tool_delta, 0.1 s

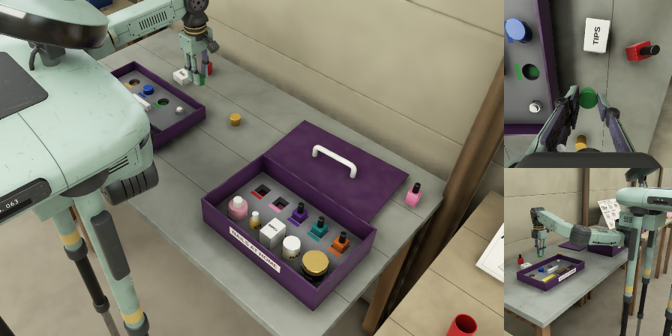R -150 833 1210, 0 100 1, 69 -1 72, 30. Base. Camera 914, 1 71 70, 100 -1 0

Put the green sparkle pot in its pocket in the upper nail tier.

R515452483501500500495 B500500500
